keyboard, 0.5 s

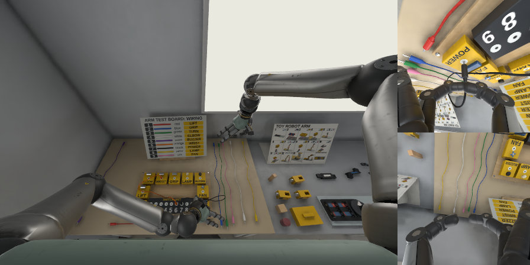R 214 557 462, 0 100 0, -97 0 -25, 16, tips 0 -18 129, 23 103 129, 0 16 130, -23 103 129. L 34 767 173, 34 82 46, -68 -12 72, 0, tips 0 8 128, 23 -103 129, 0 -4 130, -23 -103 129. Base. Head 0 49. Camera 844, 0 75 66, 100 0 0

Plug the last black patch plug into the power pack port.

L> a6 f13 s5 i1 l1
